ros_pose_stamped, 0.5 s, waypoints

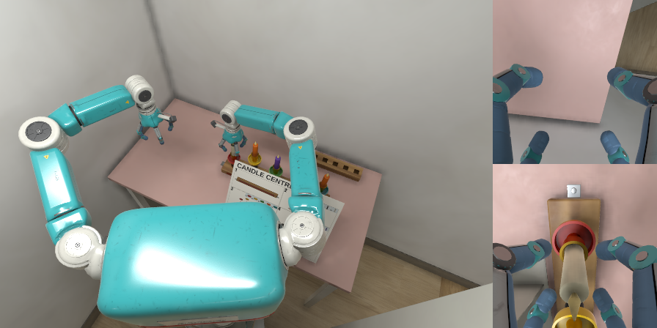R 537 -107 172, 0 1 -100, 26 -97 -1, 57, tips 0 -36 123, 33 0 123, 0 34 124, -34 0 123. L 503 170 334, 1 0 -100, -92 -39 -1, 78, tips 0 45 123, 45 0 123, 0 -45 123, -45 0 123. Base. Camera -198 -112 1177, 54 -4 -84, -7 -100 0
right_pose: {position: {x: 0.5371, y: -0.1070, z: 0.1720}, orientation: {x: -0.992, y: -0.129, z: 0.000, w: 0.005}}
right_gripper: {position: 0.0565}
right_thumb: {thumb_x: 0.0000, thumb_y: -0.0359, thumb_z: 0.1233}
right_index: {index_x: 0.0333, index_y: 0.0000, index_z: 0.1232}
right_middle: {middle_x: 0.0000, middle_y: 0.0340, middle_z: 0.1237}
right_ring: {ring_x: -0.0343, ring_y: 0.0000, ring_z: 0.1233}
left_pose: {position: {x: 0.5034, y: 0.1697, z: 0.3344}, orientation: {x: -0.833, y: 0.553, z: -0.005, w: 0.001}}
left_gripper: {position: 0.0776}
left_thumb: {thumb_x: 0.0000, thumb_y: 0.0455, thumb_z: 0.1229}
left_index: {index_x: 0.0450, index_y: 0.0000, index_z: 0.1228}
left_middle: {middle_x: 0.0000, middle_y: -0.0455, middle_z: 0.1230}
left_ring: {ring_x: -0.0451, ring_y: 0.0000, ring_z: 0.1229}
base: {forward: 0.0000, left: 0.0000, turn_left: 0.000}

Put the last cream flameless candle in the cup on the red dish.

right_pose: {position: {x: 0.5371, y: -0.1073, z: 0.1876}, orientation: {x: -0.992, y: -0.129, z: 0.000, w: 0.005}}
right_gripper: {position: 0.0700}
right_thumb: {thumb_x: 0.0000, thumb_y: -0.0419, thumb_z: 0.1230}
right_index: {index_x: 0.0413, index_y: 0.0000, index_z: 0.1227}
right_middle: {middle_x: 0.0000, middle_y: 0.0416, middle_z: 0.1232}
right_ring: {ring_x: -0.0421, ring_y: 0.0000, ring_z: 0.1228}
left_pose: {position: {x: 0.5038, y: 0.1697, z: 0.3342}, orientation: {x: -0.833, y: 0.553, z: -0.005, w: 0.001}}
left_gripper: {position: 0.0779}
left_thumb: {thumb_x: 0.0000, thumb_y: 0.0456, thumb_z: 0.1229}
left_index: {index_x: 0.0453, index_y: 0.0000, index_z: 0.1229}
left_middle: {middle_x: 0.0000, middle_y: -0.0460, middle_z: 0.1230}
left_ring: {ring_x: -0.0454, ring_y: 0.0000, ring_z: 0.1230}
base: {forward: -0.0001, left: 0.0000, turn_left: 0.001}
